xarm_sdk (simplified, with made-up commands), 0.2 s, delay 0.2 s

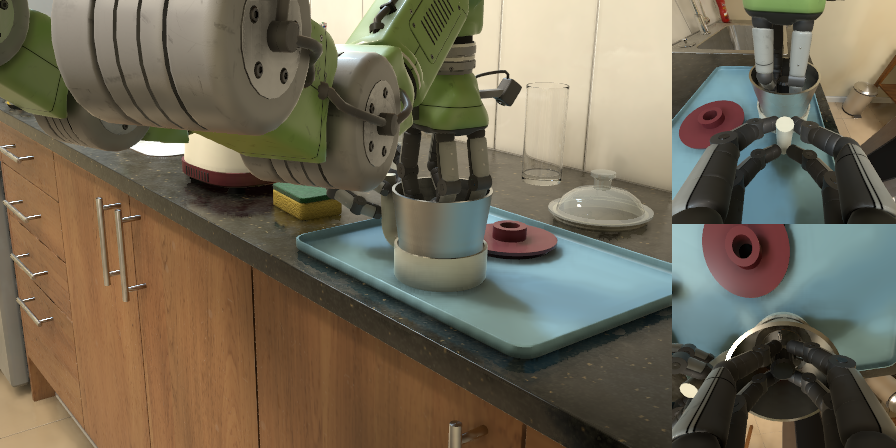R 463 -42 77, 0 0 -100, -28 -96 0, 4, tips 19 -9 147, 18 11 146, -18 10 147, -18 -10 147. L 477 54 73, -13 -85 -50, -99 15 0, 8, tips 19 12 146, 18 -11 146, -18 -10 146, -18 11 146. Base. Camera -192 -585 333, 65 70 -30, 73 -68 -1
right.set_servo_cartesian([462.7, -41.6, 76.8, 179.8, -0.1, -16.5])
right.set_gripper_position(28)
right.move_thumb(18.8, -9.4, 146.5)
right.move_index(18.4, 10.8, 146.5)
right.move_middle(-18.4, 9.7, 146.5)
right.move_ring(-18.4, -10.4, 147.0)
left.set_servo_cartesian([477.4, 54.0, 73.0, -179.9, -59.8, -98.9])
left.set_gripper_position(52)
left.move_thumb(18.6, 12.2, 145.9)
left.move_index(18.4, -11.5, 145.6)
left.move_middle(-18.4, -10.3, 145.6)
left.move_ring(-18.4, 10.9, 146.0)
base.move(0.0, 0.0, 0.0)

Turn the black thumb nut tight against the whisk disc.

right.set_servo_cartesian([462.6, -41.8, 77.0, 179.8, -0.1, -13.8])
right.set_gripper_position(0)
right.move_thumb(18.0, 1.2, 142.9)
right.move_index(18.4, -3.8, 141.4)
right.move_middle(-18.4, -4.2, 141.3)
right.move_ring(-18.4, 4.2, 141.3)
left.set_servo_cartesian([477.3, 54.2, 73.3, -179.8, -60.0, -98.8])
left.set_gripper_position(0)
left.move_thumb(18.6, 6.4, 143.3)
left.move_index(19.4, -2.4, 141.6)
left.move_middle(-18.4, -6.0, 143.8)
left.move_ring(-18.4, 4.9, 143.5)
base.move(-0.1, 0.0, 0.0)
